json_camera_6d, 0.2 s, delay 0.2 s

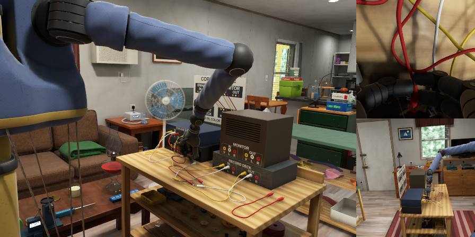R 52 215 1598, -18 81 56, -59 -55 60, 1, tips 0 -14 158, 15 5 159, -15 13 159. Base. Camera 1319, 3 -98 -18
{"arm": {"position": [0.052, 0.215, 1.598], "rotation": [-0.789, 0.219, -0.574, -0.586, -0.545, 0.599], "gripper": 0.001, "thumb": [0.000, -0.014, 0.158], "index": [0.015, 0.005, 0.159], "middle": [-0.015, 0.013, 0.159]}, "base": [0.000, 0.000, 0.000]}

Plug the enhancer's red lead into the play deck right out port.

{"arm": {"position": [0.060, 0.212, 1.604], "rotation": [-0.788, 0.220, -0.575, -0.588, -0.545, 0.598], "gripper": 0.000, "thumb": [0.000, -0.003, 0.151], "index": [0.015, -0.004, 0.154], "middle": [-0.015, 0.003, 0.154]}, "base": [0.000, 0.000, 0.000]}
